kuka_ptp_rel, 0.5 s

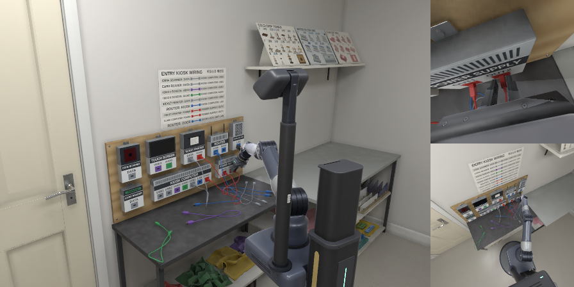R joints 19 75 24 25 53 -45, 822 -185 97, 57 16 -81, 26 -96 0, 22. Torso joints 442. Base. Camera -828 842 820, 85 -46 -27, -48 -88 0

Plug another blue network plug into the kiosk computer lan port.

PTP_REL {A1 6.42, A2 -15.72, A3 28.62, A4 7.46, A5 -5.21, A6 -18.08}
